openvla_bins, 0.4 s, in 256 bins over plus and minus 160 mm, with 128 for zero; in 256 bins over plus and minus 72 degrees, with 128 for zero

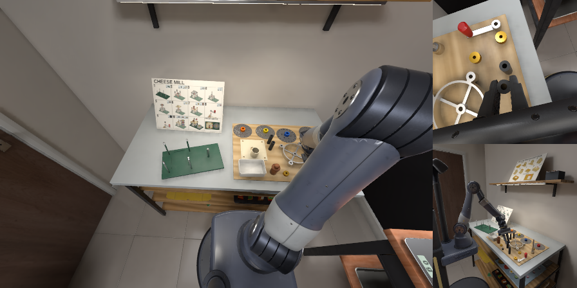R 452 104 657, 50 56 66, -5 78 -62, 18. Base. Camera 680, 0 -62 -78

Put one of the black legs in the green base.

117 113 113 128 127 127 0 128 128 128
